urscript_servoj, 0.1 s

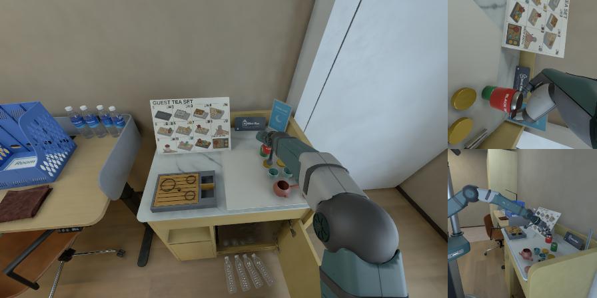R joints -59 45 72 8 -58, 471 657 147, 68 15 -72, -21 98 1, 24, tips 15 19 124, 14 72 125, 6 45 63. Torso joints 630. Base. Head 60 45. Camera -19 244 695, 35 62 -70, 87 -50 0
servoj([-1.0378, 0.7919, 1.2497, 0.1400, -1.0048])
rq_move(190)
set_thumb([0.015, 0.019, 0.124])
set_index([0.014, 0.072, 0.125])
set_middle([0.006, 0.045, 0.063])
set_torso([0.630])
set_base([0.000, 0.000, 0.0000])
set_head([1.0492, 0.7786])

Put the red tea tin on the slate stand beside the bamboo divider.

servoj([-1.1019, 0.6952, 1.4234, 0.0690, -1.0045])
rq_move(229)
set_thumb([0.016, 0.035, 0.121])
set_index([0.017, 0.057, 0.122])
set_base([0.000, 0.000, 0.0004])
set_head([1.0467, 0.7789])
